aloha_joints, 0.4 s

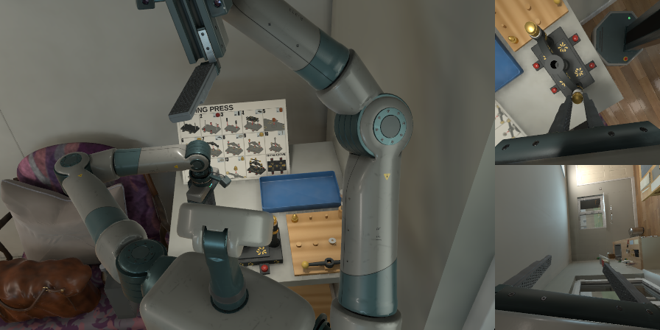R joints 144 -9 -47 63 51 87 53, -1 -6 1904, -93 -35 9, 0 -25 -97, 128. L joints 84 70 -85 129 -92 91 157, 453 360 1028, 0 0 -100, -99 -13 0, 27. Torso joints 781. Base. Camera -316 -307 2119, 63 41 -66, 49 -87 -7
[1.472, 1.218, -1.475, 2.253, -1.599, 1.593, 2.733, 0.21, 2.506, -0.149, -0.821, 1.099, 0.887, 1.510, 0.931, 1.00, 0.781, 0.000, 0.000, 0.000]

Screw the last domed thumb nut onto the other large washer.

[1.468, 1.220, -1.475, 2.251, -1.602, 1.590, 2.789, 0.00, 2.507, -0.150, -0.821, 1.099, 0.887, 1.510, 0.931, 1.00, 0.781, 0.000, 0.000, 0.000]
